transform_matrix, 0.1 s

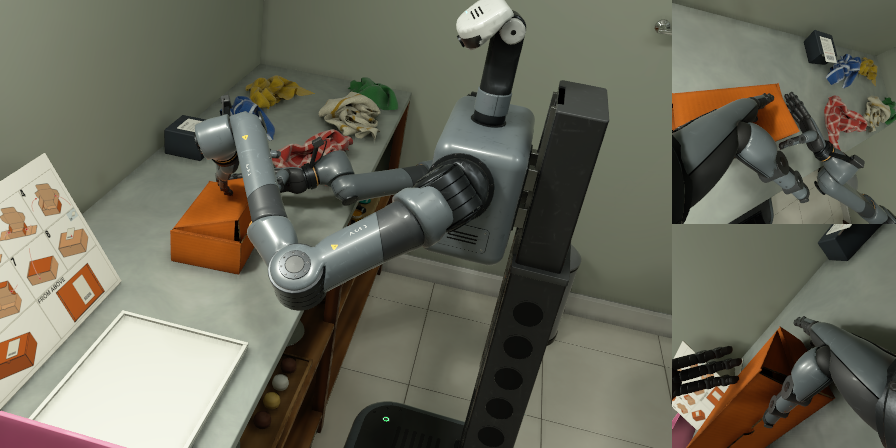R 553 -71 882, 30 94 -14, 90 -33 -27, 96, tips 11 -12 121, 33 143 97, 6 154 101, -21 136 106. L 521 3 999, -54 -76 -37, -73 19 66, 96, tips 17 13 122, 33 -143 96, 6 -153 101, -21 -135 105. Base. Camera 6 1368 1723, 20 -84 -51, -95 -29 11
right matrix: 0.301 0.904 0.304 0.553 0.046 -0.332 0.942 -0.071 0.953 -0.270 -0.141 0.882; gripper: 0.096; thumb: 0.011 -0.012 0.121; index: 0.033 0.143 0.097; middle: 0.006 0.154 0.101; ring: -0.021 0.136 0.106
left matrix: 0.427 -0.728 -0.536 0.521 -0.623 0.193 -0.758 0.003 0.655 0.658 -0.371 0.999; gripper: 0.096; thumb: 0.017 0.013 0.122; index: 0.033 -0.143 0.096; middle: 0.006 -0.153 0.101; ring: -0.021 -0.135 0.105
base: 0.000 0.000 0.000

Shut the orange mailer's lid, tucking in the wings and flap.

right matrix: 0.446 0.851 0.277 0.528 0.069 -0.342 0.937 -0.102 0.892 -0.399 -0.211 0.900; thumb: 0.012 -0.011 0.122; index: 0.034 0.143 0.097; middle: 0.006 0.155 0.099
left matrix: 0.443 -0.717 -0.539 0.511 -0.619 0.191 -0.762 0.001 0.649 0.671 -0.359 0.985; thumb: 0.017 0.013 0.123; middle: 0.006 -0.152 0.102; ring: -0.021 -0.133 0.107
